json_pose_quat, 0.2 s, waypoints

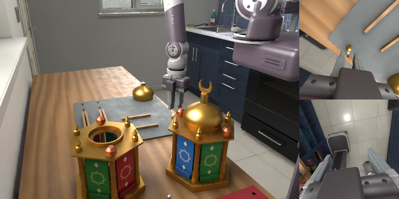R 330 -248 328, 0 0 -100, 0 -100 0, 94. L 262 324 77, 0 0 -100, 86 50 0, 23. Base. Camera -482 730 464, 85 -35 -39, -38 -93 0
{"right": {"position": [0.330, -0.248, 0.328], "rotation": [0.000, -1.000, 0.000, 0.001], "gripper": 0.094}, "left": {"position": [0.262, 0.324, 0.077], "rotation": [0.002, -0.498, -0.867, 0.000], "gripper": 0.023}, "base": [0.000, 0.000, 0.000]}

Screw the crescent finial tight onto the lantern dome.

{"right": {"rotation": [0.000, -1.000, 0.000, 0.000]}, "left": {"position": [0.261, 0.324, 0.076]}}
